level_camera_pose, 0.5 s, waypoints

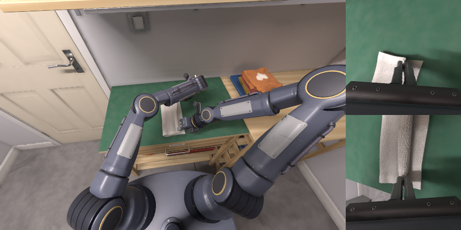R 38 616 347, -55 82 16, 83 51 23, 4. L 17 614 565, -52 80 30, 85 44 29, 4. Base. Head -7 54. Camera 1451, 0 81 58, 100 0 0
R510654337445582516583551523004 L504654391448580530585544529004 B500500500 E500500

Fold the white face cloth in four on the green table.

R510655337445582516583551523000 L505655392448580530585544529000
